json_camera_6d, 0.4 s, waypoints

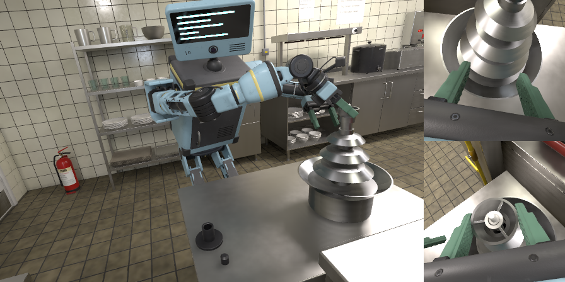R 425 -95 727, 78 62 7, -21 37 -91, 56. L 425 -63 871, 13 90 -41, -99 13 -5, 65. Base. Camera 568, -10 -93 -35
{"right": {"position": [0.425, -0.095, 0.727], "rotation": [0.588, -0.693, -0.417, -0.206, 0.370, -0.906], "gripper": 0.056}, "left": {"position": [0.425, -0.063, 0.871], "rotation": [-0.009, -0.414, -0.910, -0.991, 0.125, -0.047], "gripper": 0.065}, "base": [0.000, 0.000, 0.000]}

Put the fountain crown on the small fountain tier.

{"right": {"position": [0.426, -0.084, 0.731], "rotation": [0.588, -0.693, -0.418, -0.206, 0.371, -0.905], "gripper": 0.046}, "left": {"position": [0.425, -0.063, 0.871], "rotation": [-0.009, -0.414, -0.910, -0.991, 0.125, -0.047], "gripper": 0.065}, "base": [0.000, 0.000, 0.000]}
